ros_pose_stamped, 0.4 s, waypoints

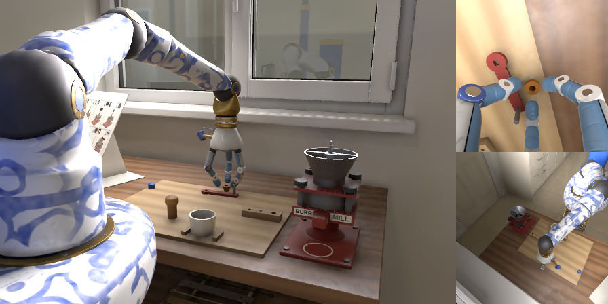R 653 29 40, 0 0 -100, 72 -69 0, 31, tips 0 -24 147, 20 12 147, -20 12 147. Camera -244 -387 352, 89 41 -23, 42 -91 0
pose: {position: {x: 0.6526, y: 0.0287, z: 0.0400}, orientation: {x: 0.920, y: 0.393, z: -0.001, w: 0.000}}
gripper: {position: 0.0311}
thumb: {thumb_x: 0.0000, thumb_y: -0.0240, thumb_z: 0.1465}
index: {index_x: 0.0203, index_y: 0.0118, index_z: 0.1466}
middle: {middle_x: -0.0201, middle_y: 0.0117, middle_z: 0.1466}

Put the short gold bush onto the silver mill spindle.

pose: {position: {x: 0.6527, y: 0.0288, z: 0.0288}, orientation: {x: 0.920, y: 0.392, z: 0.000, w: 0.000}}
gripper: {position: 0.0317}
thumb: {thumb_x: 0.0000, thumb_y: -0.0239, thumb_z: 0.1465}
index: {index_x: 0.0205, index_y: 0.0120, index_z: 0.1467}
middle: {middle_x: -0.0204, middle_y: 0.0119, middle_z: 0.1467}
